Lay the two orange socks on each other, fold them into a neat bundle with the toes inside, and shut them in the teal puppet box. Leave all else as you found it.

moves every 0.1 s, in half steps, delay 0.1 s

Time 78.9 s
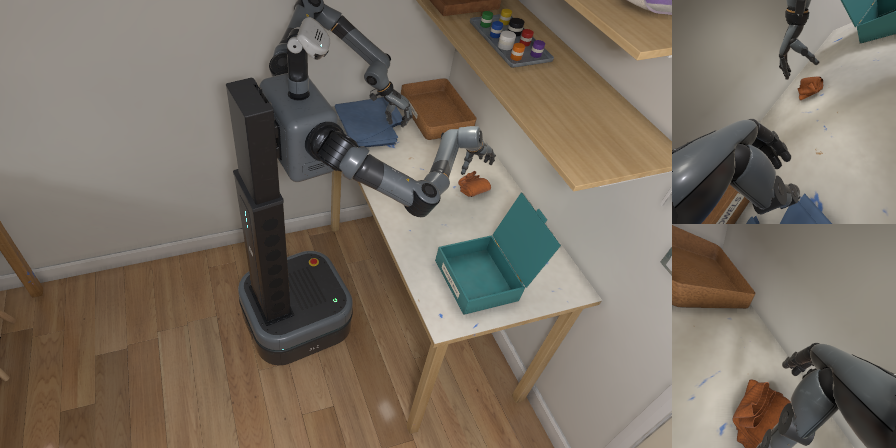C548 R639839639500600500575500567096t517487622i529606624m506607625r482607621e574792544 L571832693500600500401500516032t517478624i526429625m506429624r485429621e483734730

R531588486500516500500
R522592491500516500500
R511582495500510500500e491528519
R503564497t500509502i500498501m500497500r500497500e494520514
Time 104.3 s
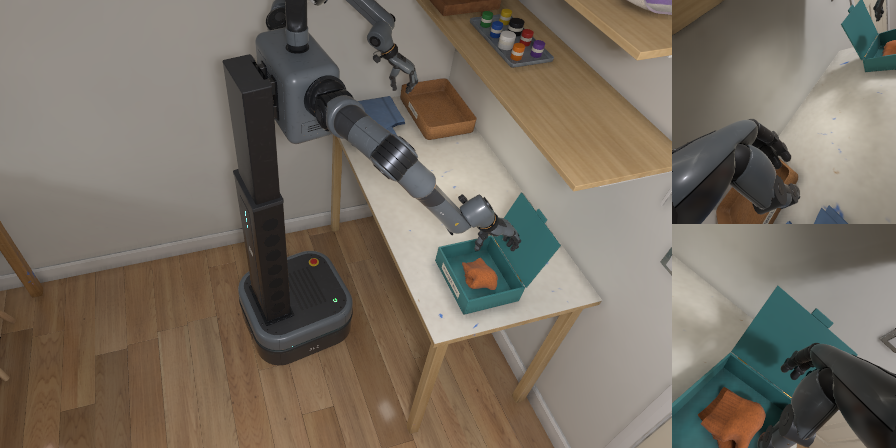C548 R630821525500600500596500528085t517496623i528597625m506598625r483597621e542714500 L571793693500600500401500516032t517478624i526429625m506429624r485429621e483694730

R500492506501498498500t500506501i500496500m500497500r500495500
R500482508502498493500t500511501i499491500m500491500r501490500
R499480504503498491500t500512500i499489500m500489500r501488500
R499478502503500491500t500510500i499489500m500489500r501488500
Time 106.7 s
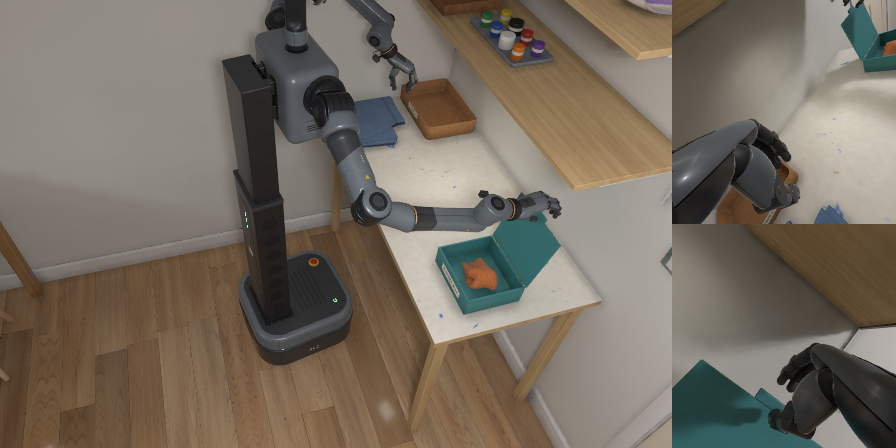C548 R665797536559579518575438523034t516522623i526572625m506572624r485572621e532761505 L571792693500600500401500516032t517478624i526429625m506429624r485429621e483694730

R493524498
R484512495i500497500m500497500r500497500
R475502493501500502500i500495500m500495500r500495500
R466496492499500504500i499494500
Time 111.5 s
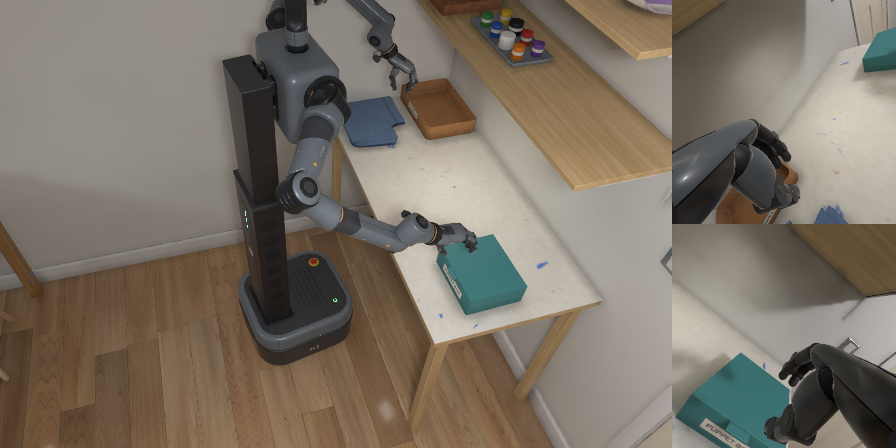C548 R599814515531594510590467527055t517511623i527582625m506583624r484583621e484737493 L571792693500600500401500516032t517478624i526429625m506429624r485429621e483694730

hold
hold
hold
hold
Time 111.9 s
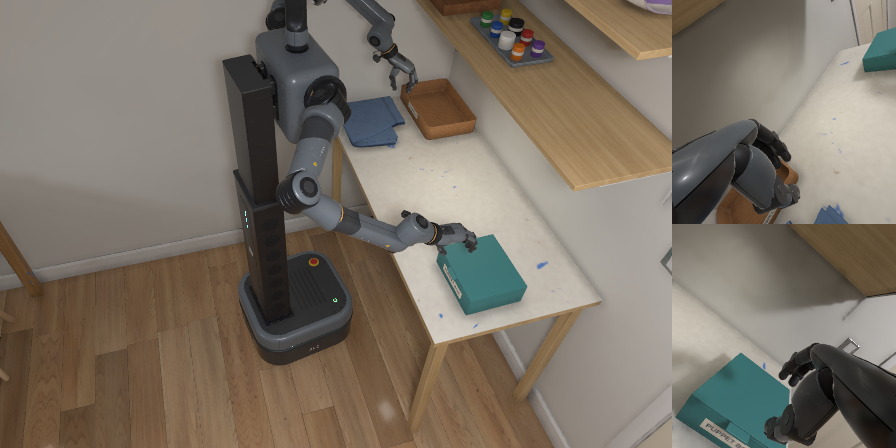C548 R599814516531594510590467528055t517511623i527582625m506583624r484583621e484737493 L571792693500600500401500516032t517478624i526429625m506429624r485429621e483694730

hold
hold
hold
hold
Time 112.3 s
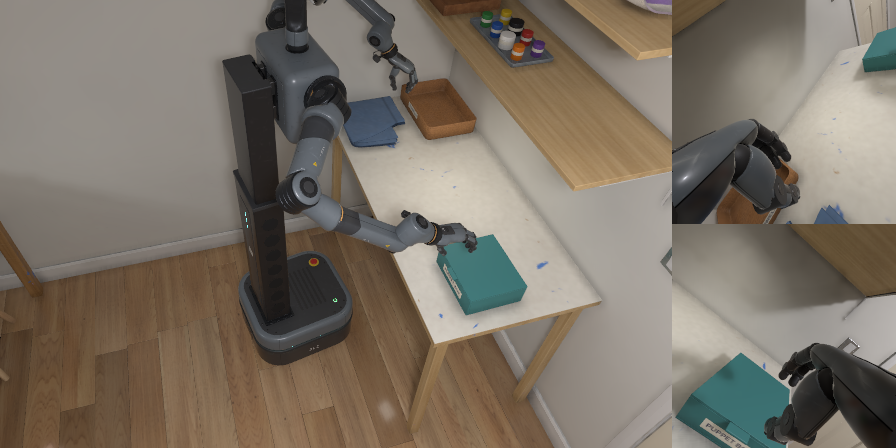C548 R599814515531594510590467528055t517511623i527582625m506583624r484583621e484737493 L571792693500600500401500516032t517478624i526429625m506429624r485429621e483694730

done
